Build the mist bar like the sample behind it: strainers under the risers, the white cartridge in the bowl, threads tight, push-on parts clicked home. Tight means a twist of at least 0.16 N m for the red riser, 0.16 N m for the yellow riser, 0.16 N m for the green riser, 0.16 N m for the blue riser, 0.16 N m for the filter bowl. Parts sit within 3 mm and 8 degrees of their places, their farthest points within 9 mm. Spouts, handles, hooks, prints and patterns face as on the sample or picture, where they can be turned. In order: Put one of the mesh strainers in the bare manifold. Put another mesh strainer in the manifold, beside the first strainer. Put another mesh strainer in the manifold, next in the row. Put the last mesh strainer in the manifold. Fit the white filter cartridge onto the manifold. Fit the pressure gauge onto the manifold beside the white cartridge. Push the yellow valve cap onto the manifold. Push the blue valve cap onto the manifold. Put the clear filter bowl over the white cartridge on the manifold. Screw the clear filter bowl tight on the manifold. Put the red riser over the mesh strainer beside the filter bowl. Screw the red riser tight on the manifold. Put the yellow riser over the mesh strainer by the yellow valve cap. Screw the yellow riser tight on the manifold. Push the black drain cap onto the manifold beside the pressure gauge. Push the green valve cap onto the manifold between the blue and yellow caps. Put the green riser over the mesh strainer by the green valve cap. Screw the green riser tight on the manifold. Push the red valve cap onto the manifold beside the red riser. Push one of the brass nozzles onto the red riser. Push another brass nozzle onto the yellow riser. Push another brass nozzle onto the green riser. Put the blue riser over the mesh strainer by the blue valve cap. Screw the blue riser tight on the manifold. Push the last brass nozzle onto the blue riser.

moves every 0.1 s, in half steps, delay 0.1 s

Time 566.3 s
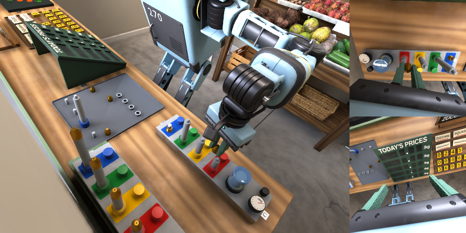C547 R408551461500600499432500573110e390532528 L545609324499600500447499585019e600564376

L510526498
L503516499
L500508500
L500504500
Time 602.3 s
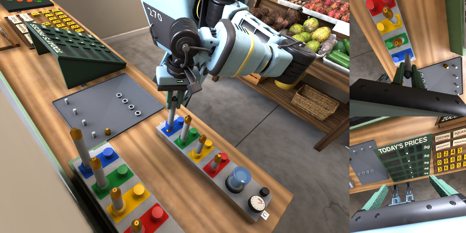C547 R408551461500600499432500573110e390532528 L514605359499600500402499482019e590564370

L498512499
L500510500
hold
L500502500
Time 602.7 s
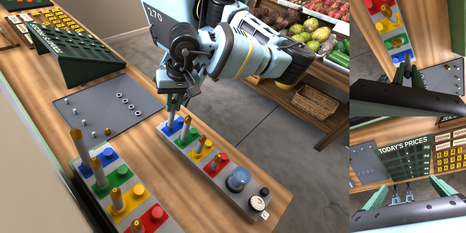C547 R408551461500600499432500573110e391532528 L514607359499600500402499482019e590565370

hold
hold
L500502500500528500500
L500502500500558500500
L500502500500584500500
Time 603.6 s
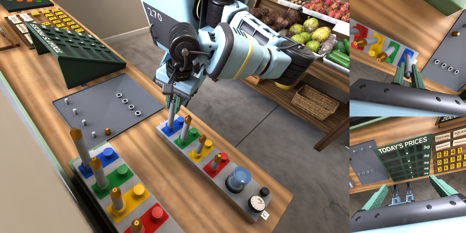C547 R408551461500600499432500573110e390532528 L514607359499600500428499569019e590565370

L500502500500606500500
L500502500500606500500
L500502500500606500500
L500502500500606500500
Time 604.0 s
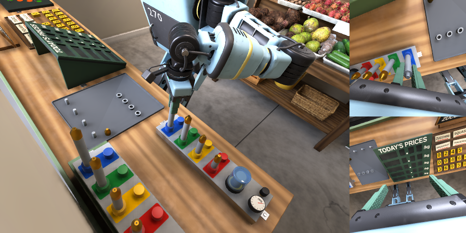C547 R408551461500600499432500573110e390532528 L514608359499600500497500600019e590565370

L500502500500606500500
L500502500500606500500e500494500
L500502500500606500500
L500502500500606500500
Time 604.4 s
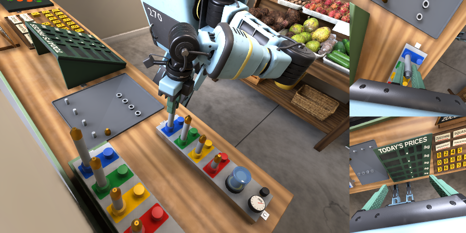C547 R408551461500600499432500573110e390532528 L514608359499600500569501573019e590565370

L500502500500606500500
L500502500500606500500
L500502500500606500500
L500502500500604500500
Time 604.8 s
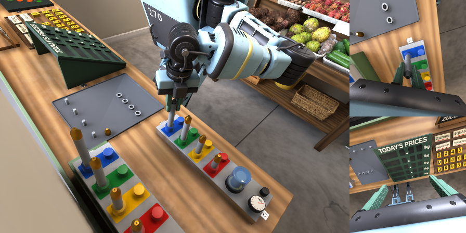C547 R408551461500600499432500573110e390532528 L514608359499600500599501513019e590565370

L500502500500604500500
L500502500500606500500e500494500
L500502500500604500500
L500502500500590500500
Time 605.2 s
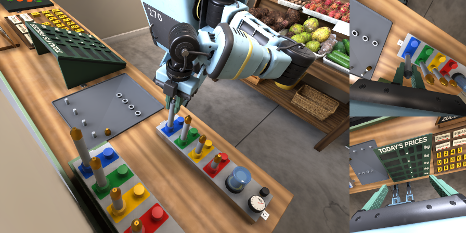C547 R408551461500600499432500573110e390532528 L514608359499600500574501433019e590565370

L500502500500572500510
L500502500500542500508
hold
L500500500500502500500
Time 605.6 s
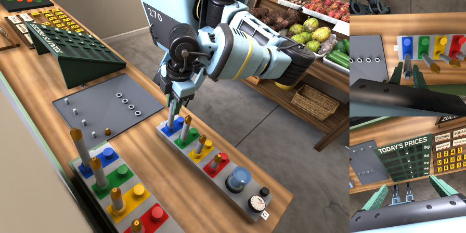C547 R408551461500600499432500573110e390532528 L514608359499600500547500412027e590565370

L500500500500496500500
L500500500500470500500
L500500500500440500500
L500500500500416500500
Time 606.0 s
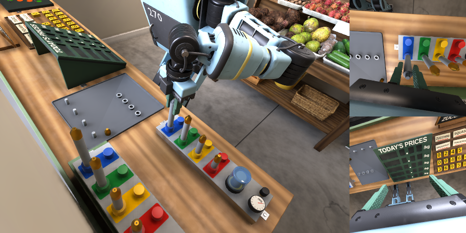C547 R408551461500600499432500573110e391532528 L514608359499600500560501420027e590565370

L500500500500400500500
L500500500500392500500
L500500500500390500500e500494500
L500500500500390500500
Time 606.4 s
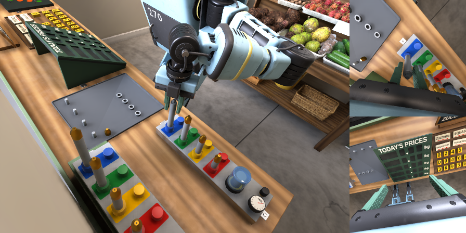C547 R408551461500600499432500573110e391532528 L514608359499600500600501491027e590565370

L500498500500390500500
L500500500500390500500
L500500500500390500500
L500500500500390500500
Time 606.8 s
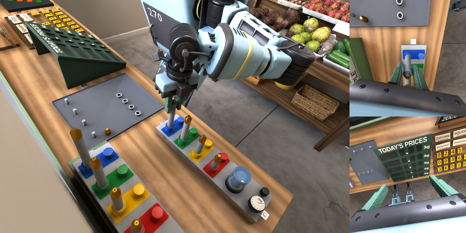C547 R408551461500600499432500573110e390532528 L514608359499600500575501566027e590565370

L500500500500390500500e498494499
L500500500500390500500
L500500500500390500500
L500500500500390500500
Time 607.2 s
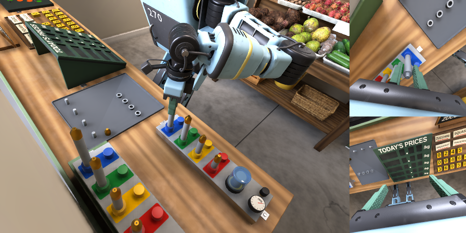C547 R408551461500600499432500573110e390532528 L514608359499600500504500600027e590565370

L500500500500390500500
L500500500500390500500
L500500500500390500500
L500500500500390500500e500492500
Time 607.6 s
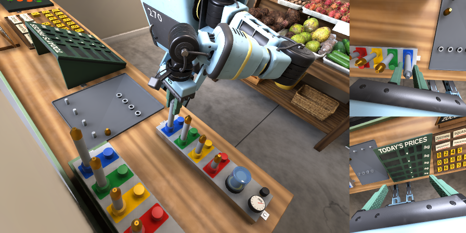C547 R408551461500600499432500573110e390532528 L514608359500600500430500571027e589565370

L500500500500390500500
L500500500500390500500
L500502500500390500500
L500500500499390502500
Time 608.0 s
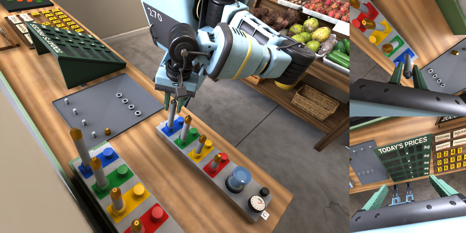C547 R408551461500600499432500573110e390532528 L514608359500600500400500498027e589565370

L500500500499390502500
L500500500500392500500
L500500500500394500500
L500500500500406500500
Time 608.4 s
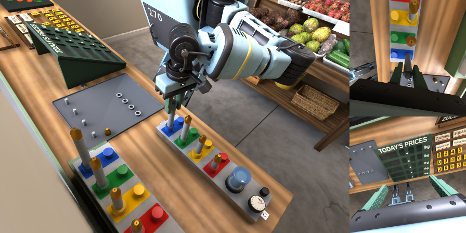C547 R408551461500600499432500573110e390532528 L514608359500600500432500427027e589565370

L500500500500424500500e500494500
L500500500500456500500
hold
hold
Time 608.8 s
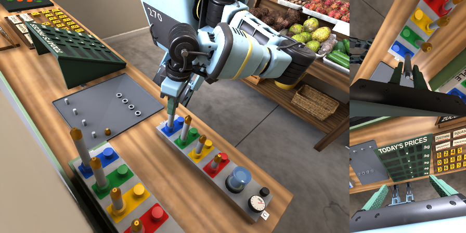C547 R408551461500600499432500573110e390532528 L514608359500600500462500408027e590564370

L500500500500500500484
hold
hold
hold
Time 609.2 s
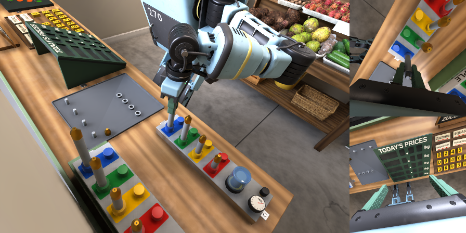C547 R408551461500600499432500573110e390532528 L514608359500600500462500407019e590565370

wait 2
L500500500500530500500
L500500500500562500500
L500500500500586500500
L500500500500600500500
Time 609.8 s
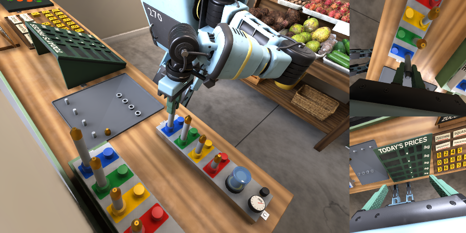C547 R408551461500600499432500573110e390532528 L514608359500600500430500429019e590565370

L500500500500608500500
L500500500500610500500
L500500500500610500500e500494500
L500500500500612500500
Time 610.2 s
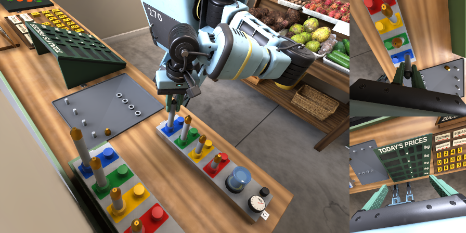C547 R408551461500600499432500573110e390532528 L514608359499600500400499501019e590565370

L500500500500610500500
L500500500500610500500
L500500500501610498500
L500500500501610498500
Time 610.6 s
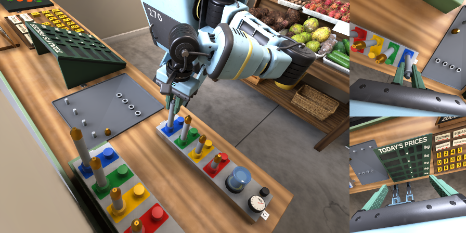C547 R408551461500600499432500573110e390532528 L514608359499600500432500573019e590565370

L500500500500610500500
L500500500500610500500e500496500
L500500500500610500500
L500500500500610500500
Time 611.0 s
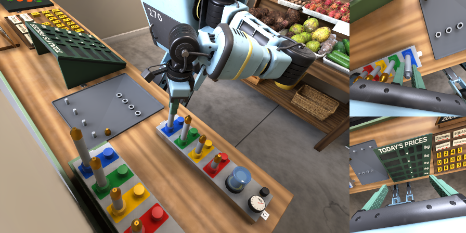C547 R408551461500600499432500573110e390532528 L514608359499600500506500600019e590565370

L500500500500610500500
L500500500500612500500
L500500500500612500500
L500500500500610500500e500494500
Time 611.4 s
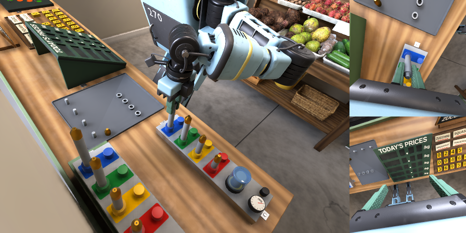C547 R408551461500600499432500573110e390532528 L514608359499600500577501563019e590566370

L500500500500610500500
L500500500500610500500
L500500500498610499500
L500500500500610500500
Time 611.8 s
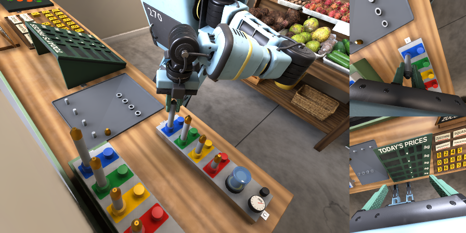C547 R408551461500600499432500573110e390532528 L514608359499600500600501498019e590565370

L500500500500610500500
L500500500500608500500
L500500500500594500500
L500500500500574500510e500494500
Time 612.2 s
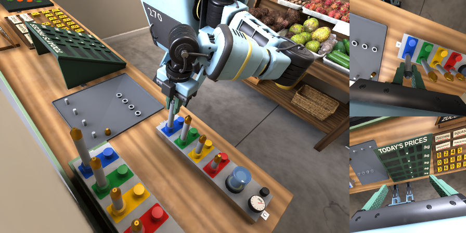C547 R408551461500600499432500573110e390532528 L514608359499600500563501422019e589566370

L500500500500544500508
hold
L500500500500502500500
L500500500500494500500
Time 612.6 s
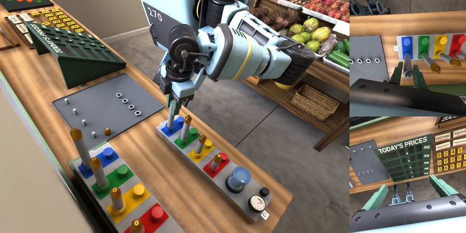C547 R408551461500600499432500573110e390532528 L514608359499600500547500412027e590565370

L500500500500470500500
L502500501500442500500
L500500500500416500500
L500500500500400500500
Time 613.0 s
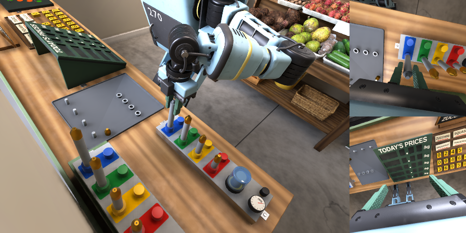C547 R408551461500600499432500573110e390532528 L514608359499600500577501436027e590565370

L500500500500392500500
L500500500500390500500
L500500500500390500500e498494499
L500500500500390500500
